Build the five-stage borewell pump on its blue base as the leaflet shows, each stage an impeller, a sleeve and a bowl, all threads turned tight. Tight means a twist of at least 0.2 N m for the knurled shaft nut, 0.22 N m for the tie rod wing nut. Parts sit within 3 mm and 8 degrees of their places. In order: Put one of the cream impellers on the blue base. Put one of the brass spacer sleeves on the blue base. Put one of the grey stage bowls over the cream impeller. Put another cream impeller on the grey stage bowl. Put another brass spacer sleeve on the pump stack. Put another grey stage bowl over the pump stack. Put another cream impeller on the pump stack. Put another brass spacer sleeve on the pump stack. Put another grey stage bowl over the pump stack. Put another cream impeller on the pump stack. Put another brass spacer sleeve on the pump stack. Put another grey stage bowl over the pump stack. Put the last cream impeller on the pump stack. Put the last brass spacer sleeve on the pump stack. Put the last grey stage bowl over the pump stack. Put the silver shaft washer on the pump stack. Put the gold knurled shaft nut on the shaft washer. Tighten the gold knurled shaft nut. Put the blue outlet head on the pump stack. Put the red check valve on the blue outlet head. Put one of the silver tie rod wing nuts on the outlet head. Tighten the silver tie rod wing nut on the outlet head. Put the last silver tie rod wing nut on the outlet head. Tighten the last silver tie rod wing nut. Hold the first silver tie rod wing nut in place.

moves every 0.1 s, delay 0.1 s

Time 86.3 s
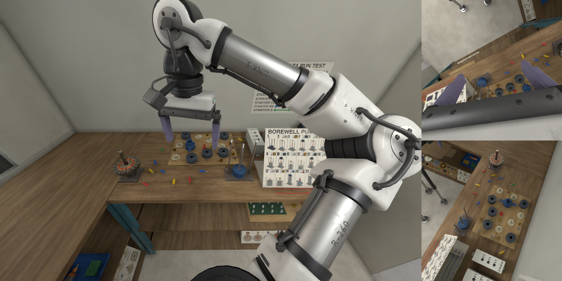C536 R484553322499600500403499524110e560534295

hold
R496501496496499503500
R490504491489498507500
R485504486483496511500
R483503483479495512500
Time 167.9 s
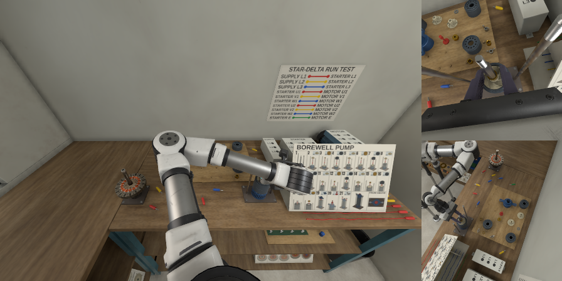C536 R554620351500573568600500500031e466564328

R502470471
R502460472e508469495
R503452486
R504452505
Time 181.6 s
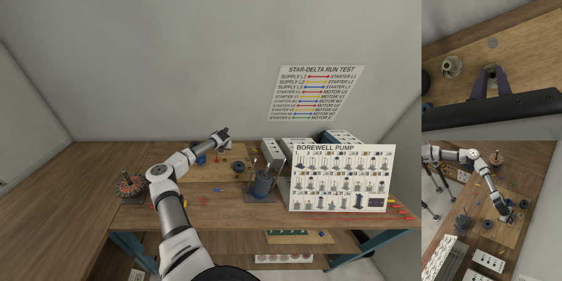C536 R515649429507582557599500488018e455592324

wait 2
R501489498
R503478494
R508467483
R514464471
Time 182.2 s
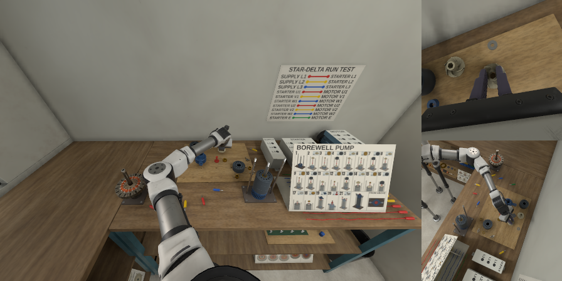C536 R516642426507582557599500488018e453588323

R518463464500499500500
R521465461499498500500
R521468459499498500500
R522468458499498500500
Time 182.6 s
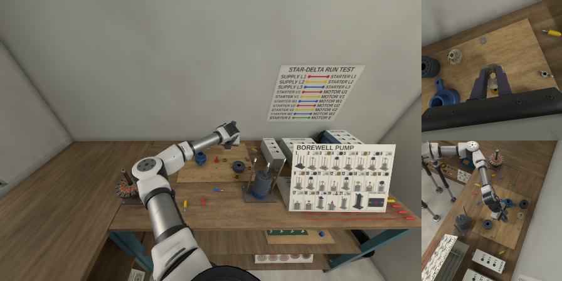C536 R523629413506582558599500490018e449583321

R521469458500497500500
R522469458500497500500
R522470458499497500500
R522471457499497500500
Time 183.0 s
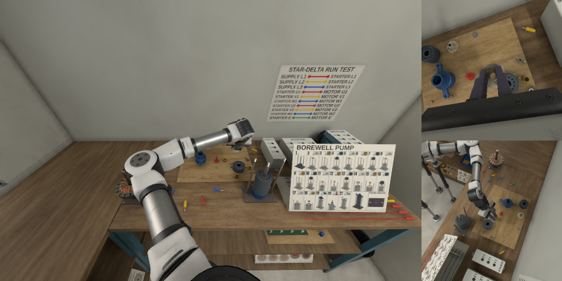C536 R531616396504581558600500493018e448575320

R522471457
R522471456500498500500
R523471456499497500500
R523472456499497500500
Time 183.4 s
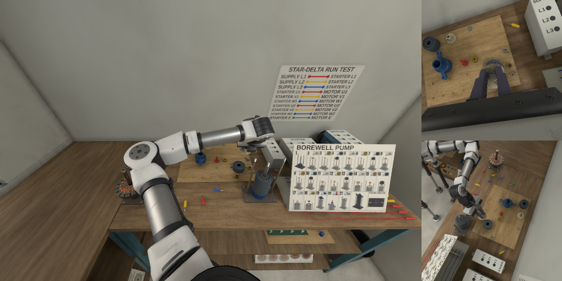C536 R539604379502581558600500496018e450568321

R523473456500498500500
R523474456500498500500
R524477457
R523483460
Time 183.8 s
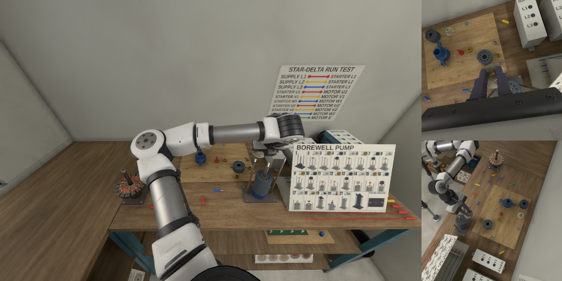C536 R549593359500581558600500500018e459557324

R517495472
R510506484
R504508495
hold
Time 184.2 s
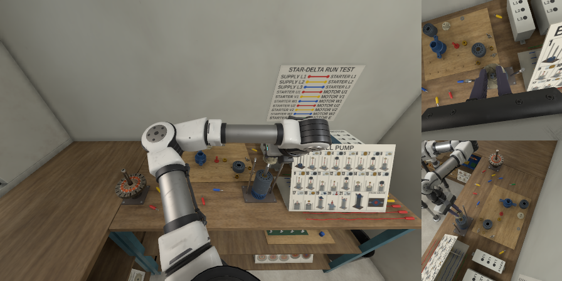C536 R554593351500582558600500500018e464555326

hold
R500500500
hold
R500503500
R500509500500499500500
R500515501
